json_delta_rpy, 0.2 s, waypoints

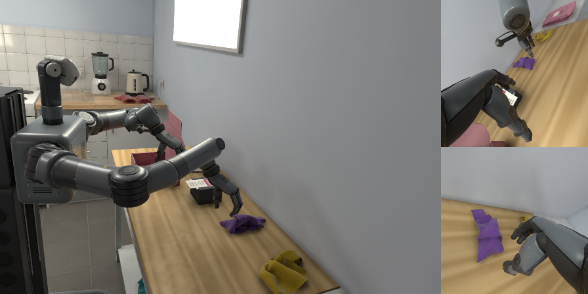R 653 -151 907, 1 1 -100, 85 -53 0, 52, tips 17 12 124, 27 81 125, 6 81 125, -16 81 121. L 458 62 987, 1 -1 -100, -95 32 -1, 96, tips 17 13 122, 29 -106 123, 6 -107 125, -18 -107 121. Base. Camera 395 -1136 1478, 20 93 -32, 98 -19 9

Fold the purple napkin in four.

{"right": {"position": {"x": 3.6, "y": 15.2, "z": -14.7}, "rotation": {"roll": 0.0, "pitch": 0.0, "yaw": -2.6}, "grip": 0.46, "thumb": {"thumb_x": 0.0, "thumb_y": 3.9, "thumb_z": 0.0}, "index": {"index_x": 0.0, "index_y": -5.1, "index_z": 0.0}, "middle": {"middle_x": 0.0, "middle_y": -5.1, "middle_z": 0.0}, "ring": {"ring_x": 0.0, "ring_y": -4.9, "ring_z": 0.0}}, "left": {"position": {"x": -0.1, "y": -0.1, "z": 0.0}, "rotation": {"roll": -0.1, "pitch": 0.1, "yaw": 0.0}, "index": {"index_x": 0.0, "index_y": 0.1, "index_z": 0.0}, "middle": {"middle_x": 0.0, "middle_y": 0.1, "middle_z": 0.0}}}
